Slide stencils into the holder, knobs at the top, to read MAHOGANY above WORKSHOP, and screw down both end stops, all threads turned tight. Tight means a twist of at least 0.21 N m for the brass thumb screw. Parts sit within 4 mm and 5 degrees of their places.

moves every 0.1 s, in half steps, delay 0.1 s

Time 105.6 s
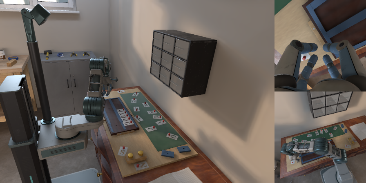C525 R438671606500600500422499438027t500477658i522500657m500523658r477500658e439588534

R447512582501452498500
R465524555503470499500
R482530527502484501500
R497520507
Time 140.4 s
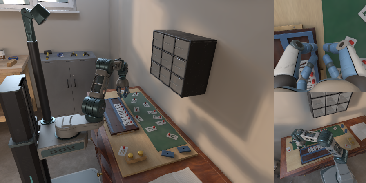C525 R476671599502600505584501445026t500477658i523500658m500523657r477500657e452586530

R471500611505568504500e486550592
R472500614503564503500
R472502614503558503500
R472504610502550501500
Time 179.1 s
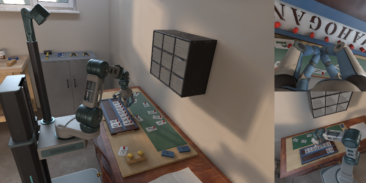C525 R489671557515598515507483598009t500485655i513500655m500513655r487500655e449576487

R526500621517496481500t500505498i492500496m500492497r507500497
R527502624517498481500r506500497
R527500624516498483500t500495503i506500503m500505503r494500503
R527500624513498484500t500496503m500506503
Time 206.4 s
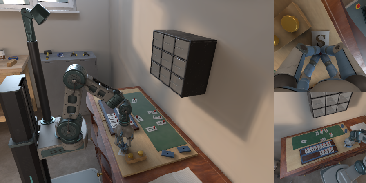C525 R488682454500600500445500584007t500488657i513500657m500514657r487500657e431573444

hold
R500484500
R498466504
R497452518500506500500
R495450533500514500500
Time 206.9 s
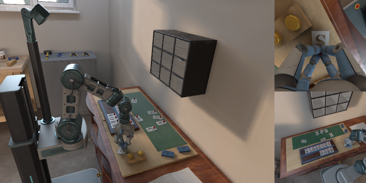C525 R487677455500600500446500584007t500488657i513500657m500514657r487500657e429572444

R494464547500526500500
R491482553502534501500
R491494553501536503500
R493498549499536502500
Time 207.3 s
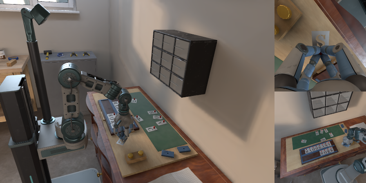C525 R486671464500600500463500593007t500488657i513500657m500514657r487500657e425571445

R494500547500538500500
R492500544500538500500
R493500543502538501500
R493500543502538501500
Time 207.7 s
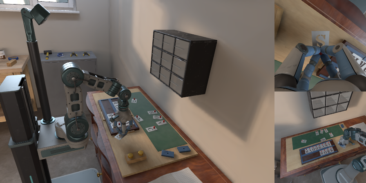C525 R485671474500600500490500599007t500488657i513500657m500514657r487500657e427571447

R492500544500538500500
R492500546500538500500
R493502549502538501500
R492502551502536501500
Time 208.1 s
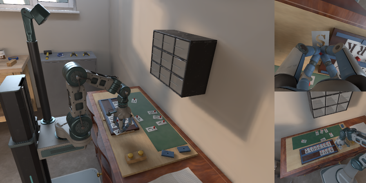C525 R483671484500600500518500598007t500488657i513500657m500514657r487500657e429571449

R492504551500532500500
R491508548500528500500
R494518534500518500500
R497522518
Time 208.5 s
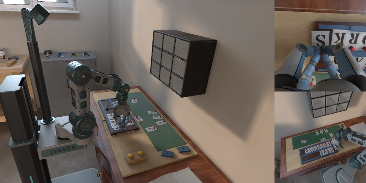C525 R481672494500600500539500592007t500488657i513500657m500514657r487500657e433571453

R499514508
R499506502502500501500
hold
hold
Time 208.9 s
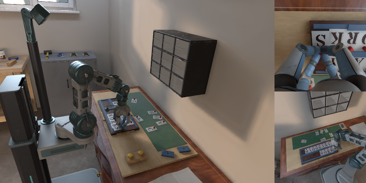C525 R481675496500600500540500591007t500488657i513500657m500514657r487500657e435571456

R498504499502500496500
R497510497501502492500
R497512497
R496510498502500496500
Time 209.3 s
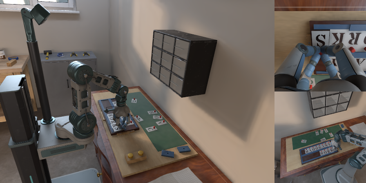C525 R481676495503600501541498591007t500488657i513500657m500514657r487500657e434571455

hold
R494502498500500500500
R498502499498500506500
R501504503496500509500
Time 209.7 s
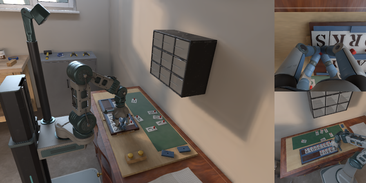C525 R480677495504600501541497591007t500488657i513500657m500514657r487500657e433571454

R500504506496500509500
R496502516
R491500527
R487500538
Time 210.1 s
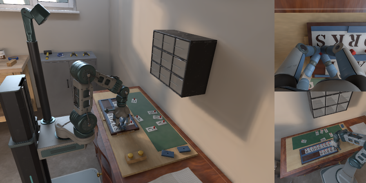C525 R480678497499600499541501591007t500488657i513500657m500514657r487500657e437572457

R485500541
R485500537
R490500524i488500494m500488493r512500494
R495500511t500505497i491500495m500491495r509500495
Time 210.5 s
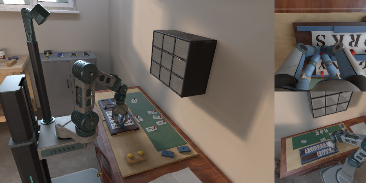C525 R477678505499600499541501591007t500488657i513500657m500514657r487500657e438572461

R498500504t500502499i497500499m500497499r503500499
R499498502t500499500i501500500m500501500r499500500
Rt500497500i503500500m500503500r497500500
Rt500495500i505500500m500505500r495500500
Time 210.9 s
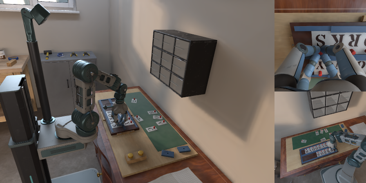C525 R476678506499600499541501591010t500487658i514500658m500515657r486500658e438572461

Rt500490500i509500500m500510500r491500500
Rt500493500i507500500m500506500r493500500
Ri504500500
R502496501
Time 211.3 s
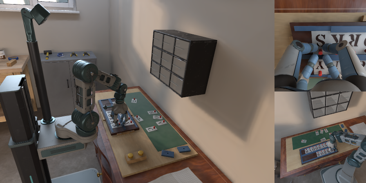C525 R477678506499600499541501591026t500478657i522500658m500523657r478500658e438572461

R502480505
R505466515500498500500
R511466548500492500500
R520476584500482500500
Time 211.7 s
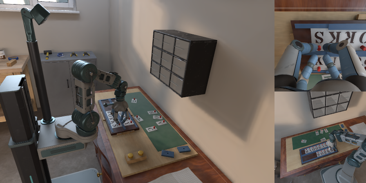C525 R477673508499600500540501592026t500478657i522500658m500523657r477500658e438571461

R527488608500472500500
R529496618500466500500e550518588
R530500621500460500500
R528502620501456498500
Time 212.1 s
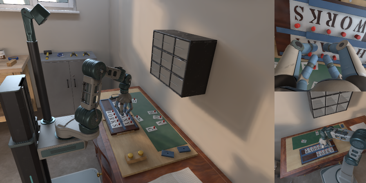C525 R483670531499600499520501598026t500478657i522500658m500523657r477500658e446573475

R528500622503454499500
R528500620503454499500
R530500616503452499500
R529502618503452499500
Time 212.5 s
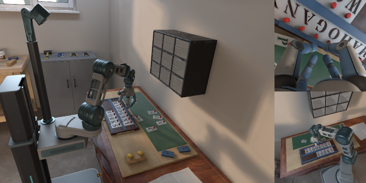C525 R489670556499600499486501599026t500478657i522500658m500523657r477500658e455579496

R528500620503452499500
R528500620503454499500
R530500621503458497500
R531502619502462496500
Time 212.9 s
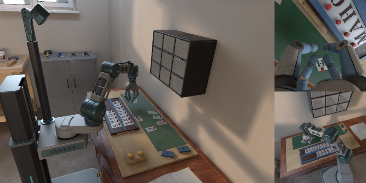C525 R496671581498600499454500589026t500478657i522500658m500523657r477500658e462588517

R528504611501468498500
R524510599501474498500
R518520566503484499500
R510526534
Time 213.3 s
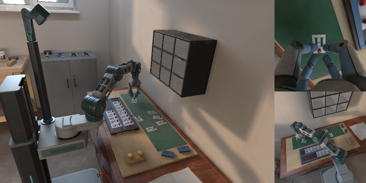C525 R501672603499600499435500576026t500478657i522500658m500523657r477500658e466601539

R504518510
R501506503501500498500
R500500500501500498500
hold
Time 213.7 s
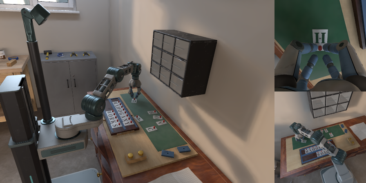C525 R502675606500600500434500575026t500478657i522500658m500523657r477500658e467605544

R501502498
R500518500
R501532503
R501530503
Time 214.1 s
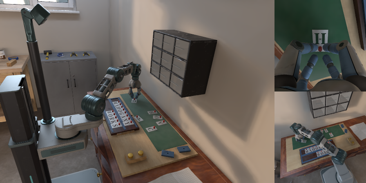C525 R502678606500600500434500575026t500478657i522500658m500523657r477500658e466605544

R500518500
R500508500
hold
hold
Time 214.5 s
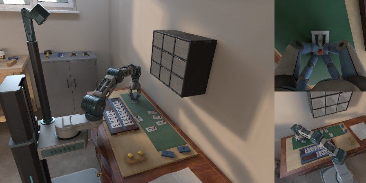C525 R502681606500600500434500575026t500478657i522500658m500523657r477500658e467607544

Rt500505500i495500500m500496500r505500500
hold
Rt500505500i495500500m500496500r506500500
Rt500505500i495500500m500496500r506500500
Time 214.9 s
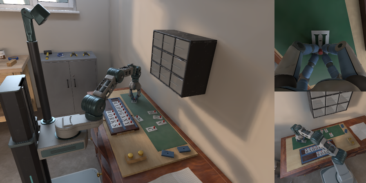C525 R502681606500600500434500575019t500482657i519500658m500520657r481500658e467607544

Rt500505500i495500500m500496500r506500500
Rt500505500i495500500m500496500r506500500
Rt500505500i494500500m500496500r506500500
Rt500500499i499500499m500496500r501500499
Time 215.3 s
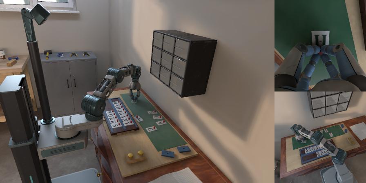C525 R502681606500600500434500575010t500487658i514500658m500516657r486500658e467607544

Rt500502499i496500498m500499499r504500498
Rt500505497i492500495m500494497r509500495
Rt500509496i487500493m500490494r513500493
Ri486500493m500489494r515500492
Rt500508496
Rr514500493
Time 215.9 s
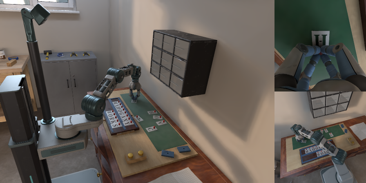C525 R502681606500600500434500575007t500488657i513500658m500514657r488500658e467607544

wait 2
R500482500
R500462496
R495450474500502500500e497474471
R492450447500508500500e497460445
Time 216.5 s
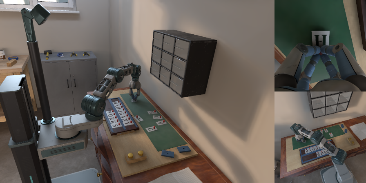C525 R502678606500600500434500575007t500488657i513500658m500514657r488500658e466605544

R487466421500514500500
R483486409500520500500
R482498406499524502500
R482498406499526502500
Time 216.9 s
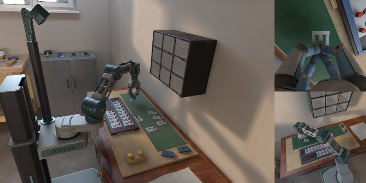C525 R499671592501600500442500581007t500488657i513500658m500514657r488500658e465595529

R483500409499526502500
R483500411499528502500
R485500411499530502500
R486498414500530500500
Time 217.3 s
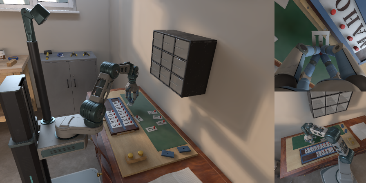C525 R496671572500600500459500591007t500488657i513500658m500514657r488500658e461586512

R486498414500530500500
R485500416499532502500
R485500416497532501500
R485500416497532501500
